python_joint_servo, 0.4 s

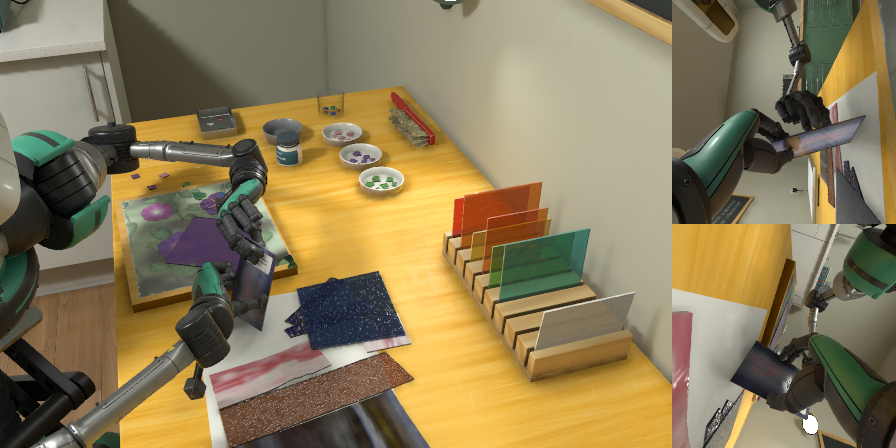R joints 87 3 -75 83 -55 52 42, 421 288 68, 15 91 -38, -98 17 2, 57, tips 16 11 125, 23 80 125, 6 86 125, -10 42 56, -22 41 51. L joints 139 128 -114 126 152 -59 -128, 429 324 121, 81 -38 -45, 18 89 -41, 0, tips 17 -42 124, 23 -54 124, 5 -55 123, -9 -41 58, -21 -40 53. Torso joints 89. Camera 1001 -409 816, -41 71 -57, 87 49 -2
right.servo_j([1.523, 0.054, -1.307, 1.441, -0.967, 0.910, 0.734])
right.gripper.move(0.057)
right.move_thumb(0.016, 0.011, 0.125)
right.move_index(0.023, 0.080, 0.125)
right.move_middle(0.006, 0.086, 0.125)
right.move_ring(-0.010, 0.042, 0.056)
right.move_little(-0.022, 0.041, 0.051)
left.servo_j([2.423, 2.241, -1.992, 2.202, 2.654, -1.030, -2.235])
left.gripper.move(0.000)
left.move_thumb(0.017, -0.042, 0.124)
left.move_index(0.023, -0.054, 0.124)
left.move_middle(0.005, -0.055, 0.123)
left.move_ring(-0.009, -0.041, 0.058)
left.move_little(-0.021, -0.040, 0.053)
torso.move(0.089)

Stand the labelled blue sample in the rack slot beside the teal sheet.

right.gripper.move(0.071)
right.move_thumb(0.015, 0.002, 0.125)
right.move_index(0.023, 0.092, 0.125)
right.move_middle(0.007, 0.092, 0.126)
right.move_ring(-0.010, 0.041, 0.062)
right.move_little(-0.021, 0.040, 0.055)
left.move_thumb(0.021, -0.069, 0.110)
left.move_index(0.021, -0.041, 0.118)
left.move_middle(0.005, -0.043, 0.116)
left.move_ring(-0.010, -0.042, 0.056)
left.move_little(-0.021, -0.041, 0.051)
